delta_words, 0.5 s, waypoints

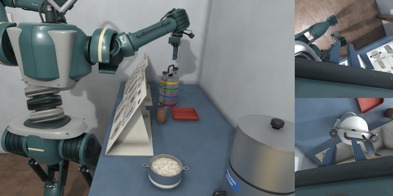R 174 221 1211, -1 100 0, -24 0 -97, 38. L -443 200 1099, 0 100 -1, 70 1 72, 18. Base. Camera 521, 2 38 93, 100 -5 0

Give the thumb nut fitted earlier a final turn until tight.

R right 14 down 10 away 20 tipaway 1 ccw 53 L left 1 B500500500
